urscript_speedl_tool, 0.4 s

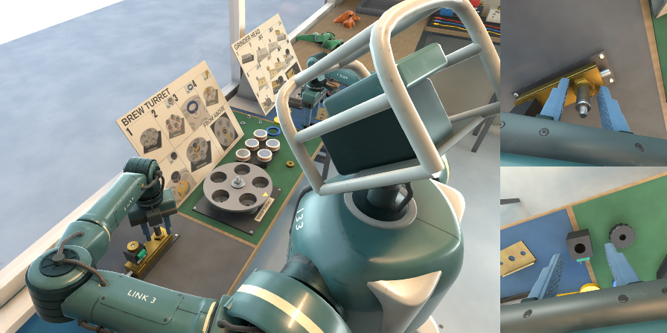R 224 690 1067, 0 100 0, -53 0 -85, 58. L -235 710 557, -1 100 0, 91 1 40, 40. Base. Camera 761, 0 66 75, 100 0 0

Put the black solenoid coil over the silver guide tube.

speedl(in_tool([-0.001, -0.013, 0.077, 0.00, 0.00, 0.02]), a=5) # right
rq_move(121) # right
speedl(in_tool([-0.027, -0.022, -0.151, 0.00, 0.00, -0.02]), a=5) # left
rq_move(161) # left
set_base([0.000, 0.000, 0.000])
